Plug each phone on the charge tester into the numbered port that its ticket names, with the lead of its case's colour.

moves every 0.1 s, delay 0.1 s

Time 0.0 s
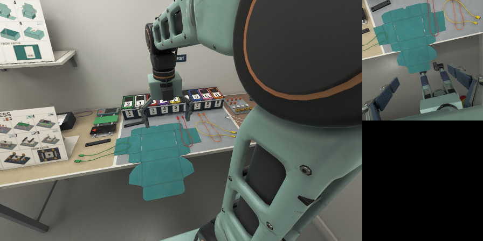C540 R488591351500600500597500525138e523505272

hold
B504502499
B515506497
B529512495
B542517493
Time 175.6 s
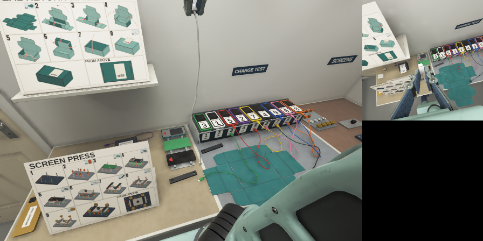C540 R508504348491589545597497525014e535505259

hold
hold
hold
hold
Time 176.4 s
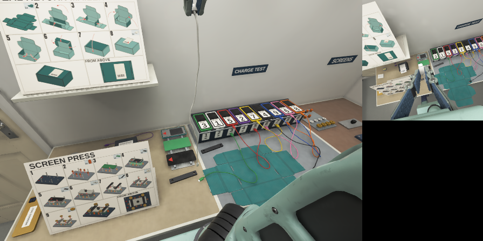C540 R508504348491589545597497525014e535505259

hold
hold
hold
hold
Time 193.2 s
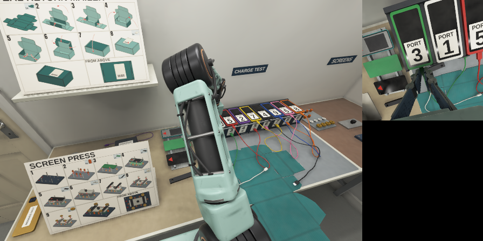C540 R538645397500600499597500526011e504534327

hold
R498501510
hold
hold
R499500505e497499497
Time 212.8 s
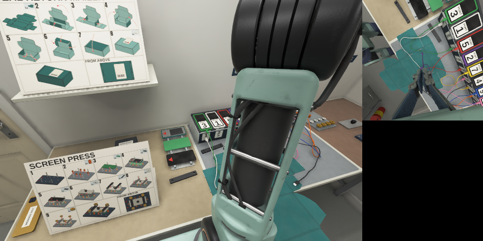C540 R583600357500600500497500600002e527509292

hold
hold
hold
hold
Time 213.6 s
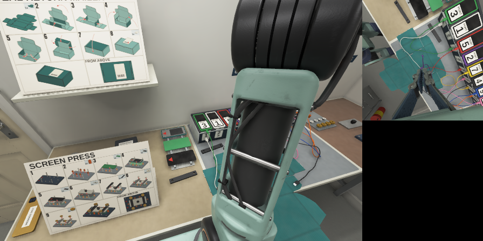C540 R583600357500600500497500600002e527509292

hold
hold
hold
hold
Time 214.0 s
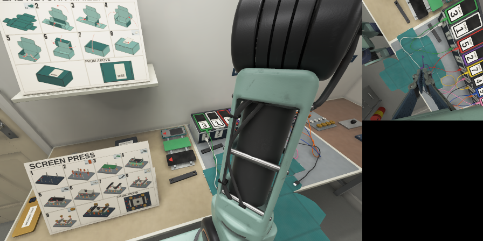C540 R583600357500600500497500600002e527509292

hold
hold
hold
hold
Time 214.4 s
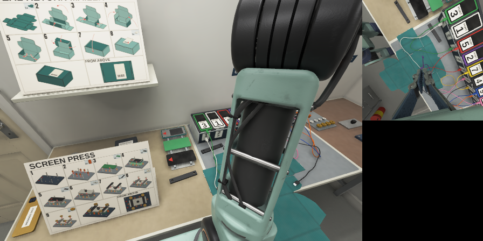C540 R583600357500600500497500600002e527509292

hold
hold
R493500506500513500500
R487500512500526500500
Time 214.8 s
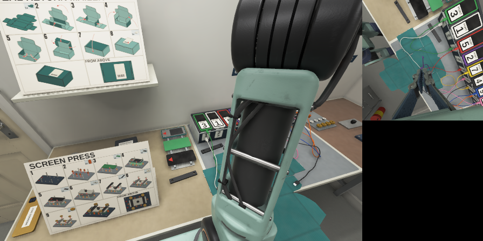C540 R583600357500600500499500600002e527509292

R485500515500531500500
R485501515500532500500
R485502515500531500500e488505511
R485503515501531500500e487505512
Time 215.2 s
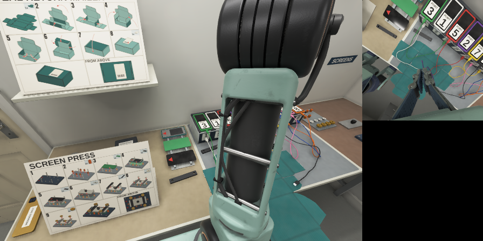C540 R576600363500600500545500589002e524510295

R484503515501531501500e487505511
R485503514500531501500
R485505514500526500500
R485508513500519500500
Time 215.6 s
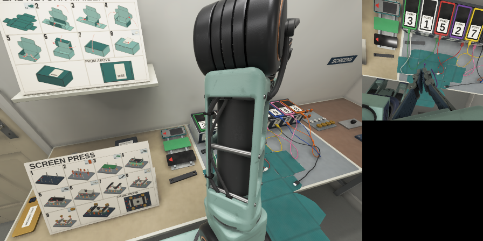C540 R570602370500600500580500560002e518512301

R487509505500510500500
R489510496
R485514487
R479520481
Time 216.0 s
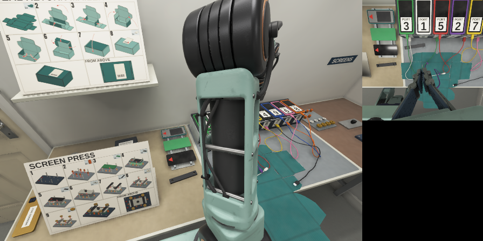C540 R564606370500600500587500550002e515513302

R474525477500500500500
R471527475
R469529473
R468530472e500494479
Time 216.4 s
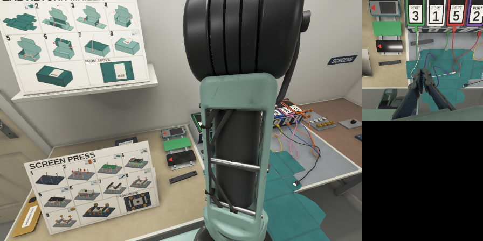C540 R552617361500600501587499550002e515509292

R468532472
R469533473
R471535474
R472537475
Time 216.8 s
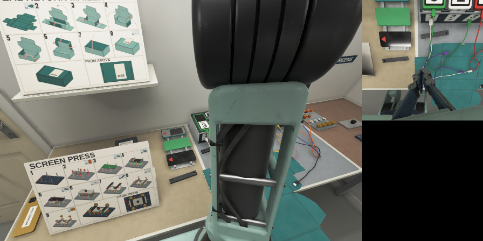C540 R539632348500600500587500550002e515507284

R474539476
R476540477
R479540479
R482538483
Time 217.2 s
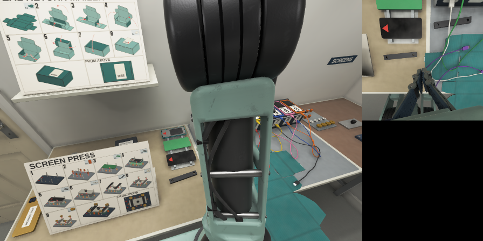C540 R528650338500600500587500550002e510509287

R486537487
R490533491
R494525494e497512524
R497516496500500500500e498509517
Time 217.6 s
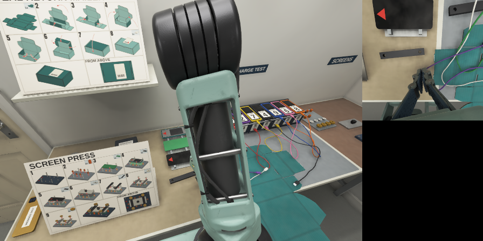C540 R522665333500600500587500550002e505514300

R498508498
hold
R500500500
hold
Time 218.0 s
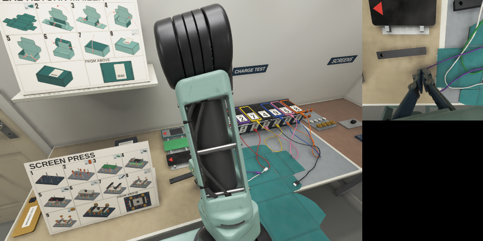C540 R521669332500600500587500550002e504517304

hold
hold
hold
R500500500500500500524
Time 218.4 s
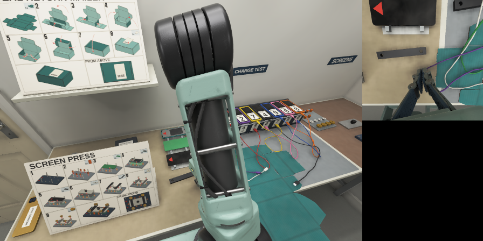C540 R521669332500600500587500550002e504517304

R500499500500501500526
R501491501500502500500
R502482502500505500500
R505472505500510501500
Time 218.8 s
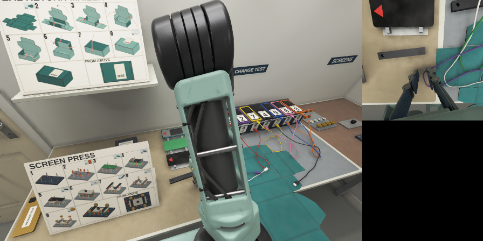C540 R522666333500600500588500548028e504516302

R511467510500517500500
R522476519499525500500
R532488527499532500500
R540497532500536500500
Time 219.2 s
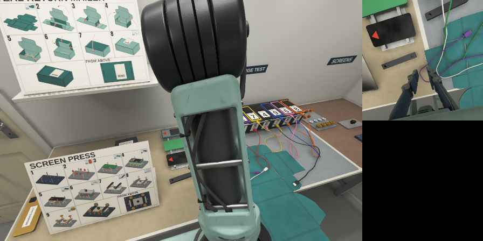C540 R529654339499600500598501519028e504512294

R541499532500537499500e492520535
R541499531500537499500e492523537
R541499531500536499500e497523537
R542499531501536500500e502524537
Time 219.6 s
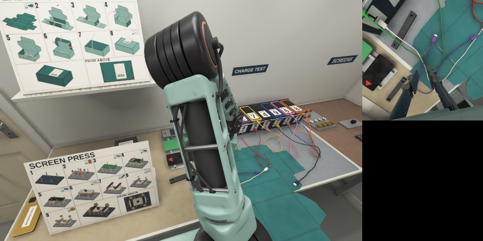C540 R546653352500600499593500464028e501520308

R541499530501536500500
R537499528500533499500
R530501523500527499500
R519506514501517499500
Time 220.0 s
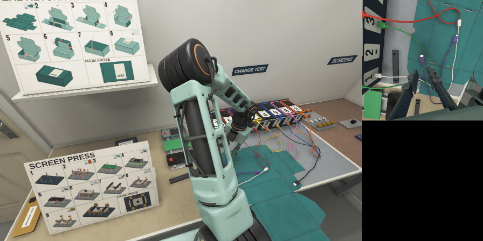C540 R563653365500600499564499423028e503531324

R508510506501508500500
R502508502
hold
hold
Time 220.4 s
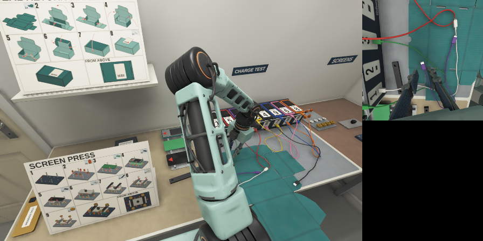C540 R567656368499600499554500416028e505537330

hold
hold
R498506498
R497514496500499499500
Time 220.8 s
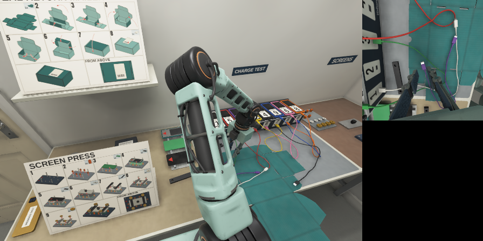C540 R567656368500600500555500416028e505536330

R497525495500497499500e500510508
R497531495500497500500e503513512
R498527497e505512511
R500518499e504508507
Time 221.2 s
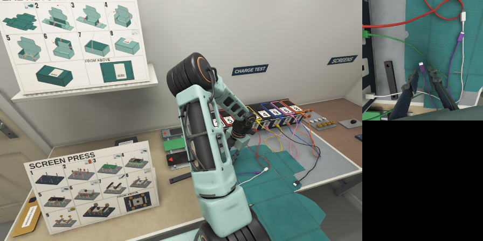C540 R565668366500600499557500418028e506540333

R500509500e502504504
R501502500501500500472e500501501
Re500501501
hold
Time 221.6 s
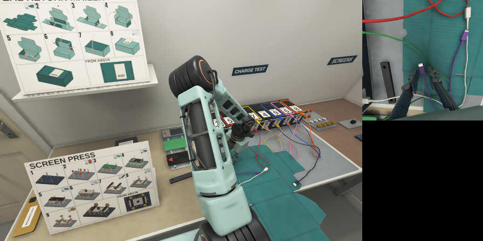C540 R565670366500600501557501418026e507542335

hold
hold
hold
R499500500
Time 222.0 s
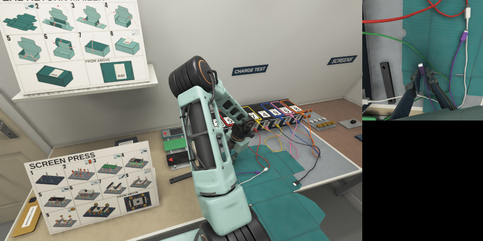C540 R565671366500600500557500418015e507543335

R496495498
R493488496
R494478495
R494473497499499500500
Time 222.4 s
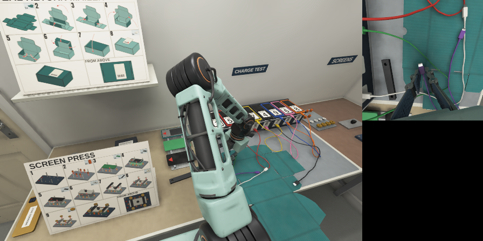C540 R563667365500600501558501418014e506540333

R497475505499492500500
R498481513500483500500
R499489521500473500500
R498494526500466500500e508502504
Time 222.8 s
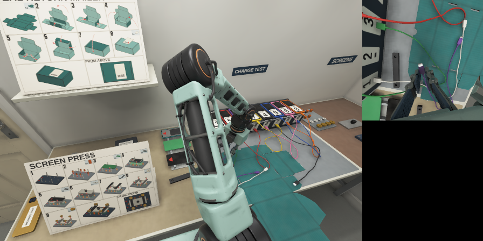C540 R562657368500600500571500430014e504534328

R499498530500463500500e509505507
R499500530500462500500e512505508
R498501530500462500500e513505508
R497502531501462500500e513507509
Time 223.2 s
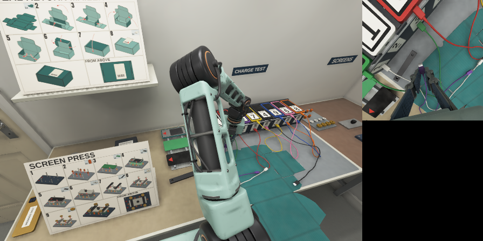C540 R561656380500600499598500478014e508536330

R497505530501467500500e511510511
R497507528501474500500e509512511
R497510522501484500500
R497510515
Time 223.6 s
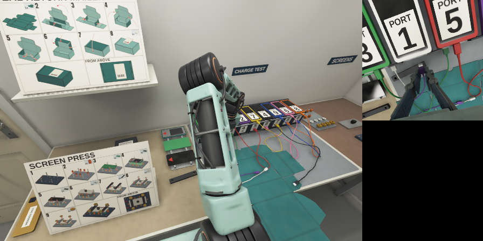C540 R560659393500600500597500523014e513540335

R498506507
hold
hold
R500500502
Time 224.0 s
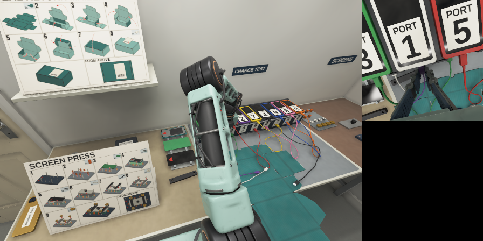C540 R559661396500600501597499525014e513543337

R500500504499500501500
R499500506
R498501507500500500500
R498500508
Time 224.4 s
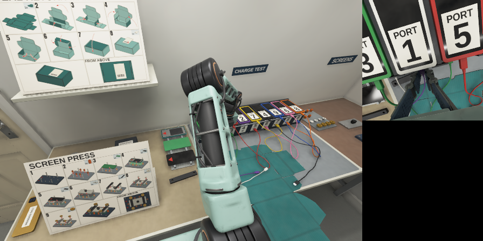C540 R559661397499600500597501525014e514544338

R498501509
R497501511
R497501512
R497501512
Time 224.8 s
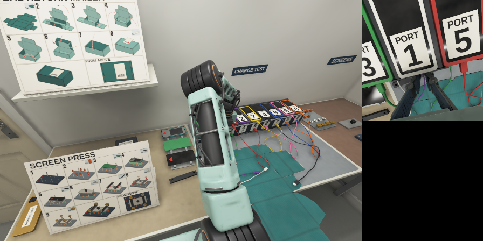C540 R559661399500600499597501525014e514546340

hold
hold
R499501504
R500500499502500500513
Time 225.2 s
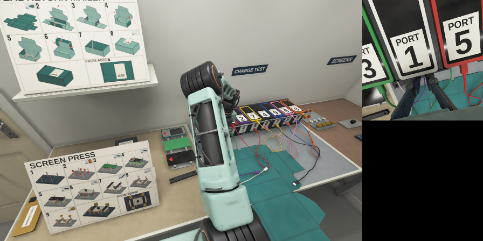C540 R558661400500600498597500525014e514547340

R500500498
hold
hold
R500499500
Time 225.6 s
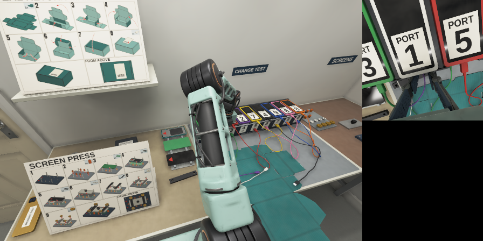C540 R558661399500600500597500525028e514545339

R501491500
R503482498500499500500
R512475491500493501500
R523474482500486501500e512481487
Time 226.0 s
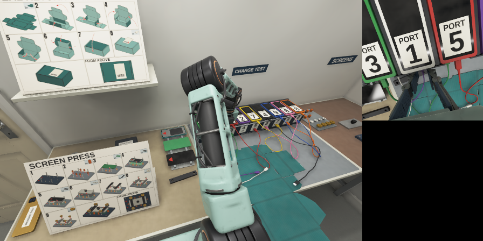C540 R560655398500600500596500527028e514543337

R535482473500480500500
R542491466500476500500
R546498464500474500500
R546499464500473500500
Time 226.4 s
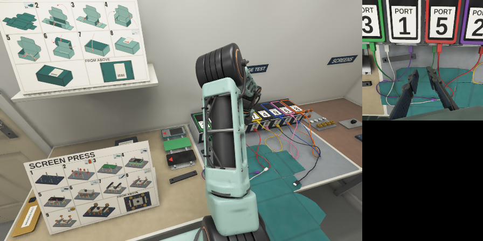C540 R576649386500600500583500556028e523534331

R545500464499473500500
R546500464500473500500e530493490
R547500463500473500500
R546500463500473499500
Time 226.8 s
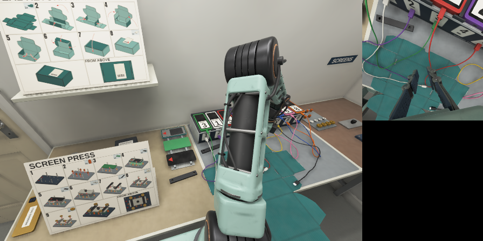C540 R596649370499600500554500584028e537530326

R546500464500473499500
R545500464500473500500
R546500464500473500500
R546500463500473499500
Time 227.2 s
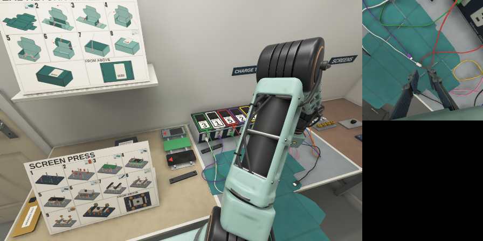C540 R616649354499600500516500599028e552528320

R545501464500473499500e537502477
R544503466500474500500e542502469
R537507471500478500500e540504468
R528512477500484499500e536505468
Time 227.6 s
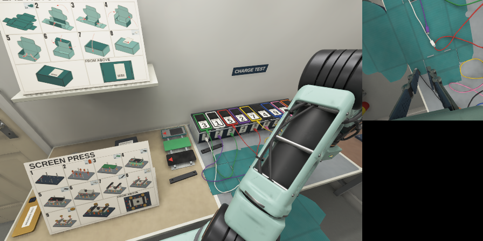C540 R635650339499600500478500597028e569529310

R516515487500491499500e527506476
R506514496e516506488
R500509501
R499504501500500500500
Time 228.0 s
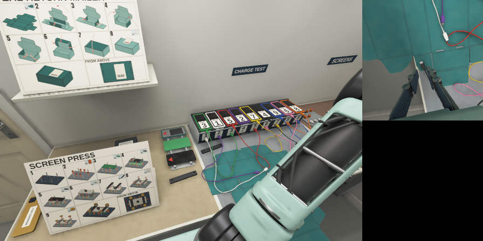C540 R641655334500600500466500594028e581532300

R500500500
hold
R500501500
R501507500e505503497
R502515501e511507495
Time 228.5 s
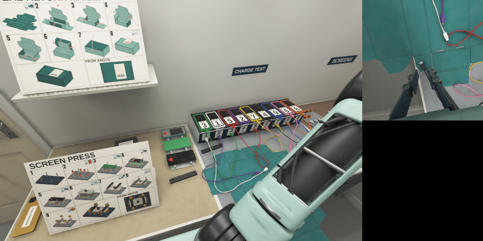C540 R642657334500600500466500594028e581533300

R504525502e517514495
R504532502e520518495
R502528501501500500500e517516494
R501519501e512510494
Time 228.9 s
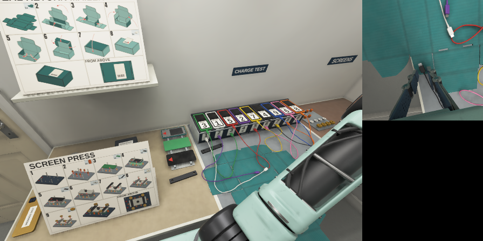C540 R643668335499600499466500594028e588539298

R500509501e506505496
R500504501500500499490e502502499
R500504501500500500490
R500504501500500500490
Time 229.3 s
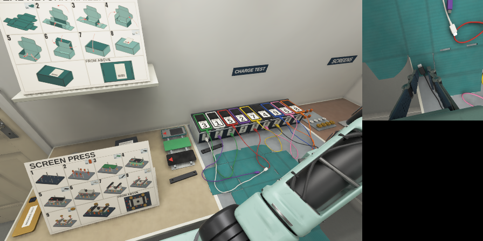C540 R643670335500600500466500594027e592541297

R500504500500500500476
hold
hold
hold
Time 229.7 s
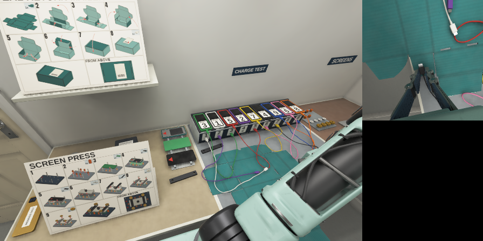C540 R643671335501600500466501594015e592541297

hold
R499502500
R499495500
R499484501500501501500e498492490
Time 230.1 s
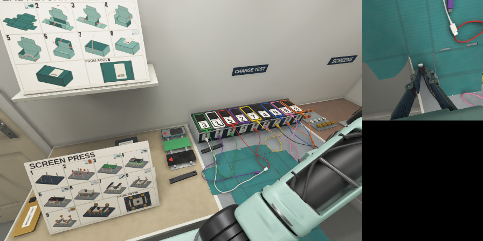C540 R643670335501600500466500594014e591541297

R497466505500504500500e491483489
R493455512500509500500e482478495
R484461525500517501500e478482508
R478473535500525501500
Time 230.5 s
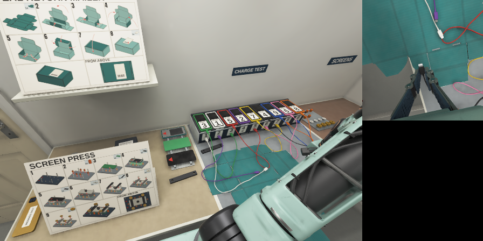C540 R641656339501600500476500597014e587534294

R475487542500530500500
R473496545500532500500
R471500546500534501500
R471500547500534500500
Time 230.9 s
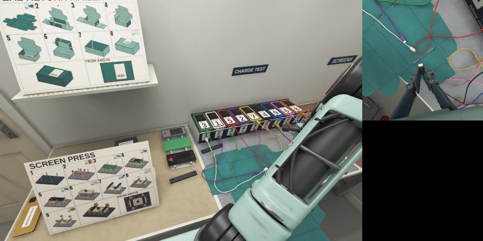C540 R629650357500600500522500598014e578532303

R471500546500533500500
R471499546500533500500
R471499547500534500500
R471500547500534500500
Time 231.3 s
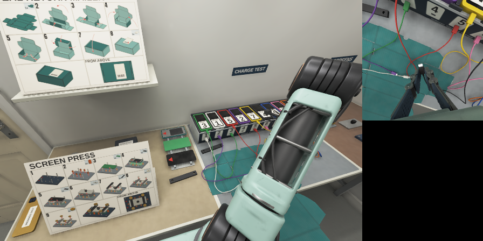C540 R618650375500600500561500579014e570535317

R472502546501533500500
R474505543501530500500
R478514539501524500500
R483522534500518500500
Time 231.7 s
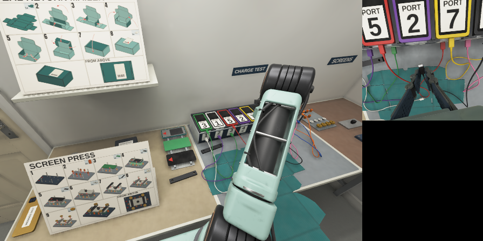C540 R606651395500600500591500541014e561543329

R491523522500510500500
R496519512
R499511505
hold
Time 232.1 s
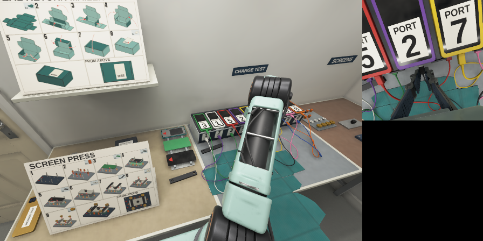C540 R600661406500600500597500525014e559553337

hold
hold
R500500502
R499500505
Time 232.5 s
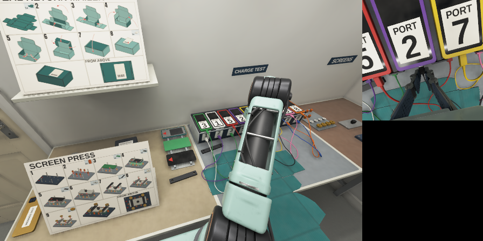C540 R600661406500600500597500525014e559553337

R499500507
R498500507
R498500508
R498500509
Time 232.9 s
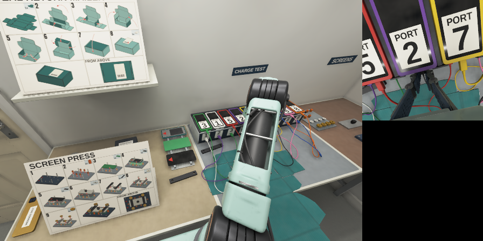C540 R600661408500600500597500525014e559556339

R497500512501500501500
R497500514
R497500513
hold
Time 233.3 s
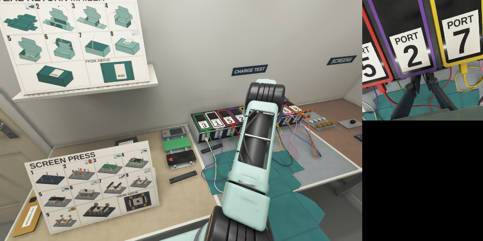C540 R599661410499600497597501525014e560559341

hold
hold
R499500504
R500499500503500500510
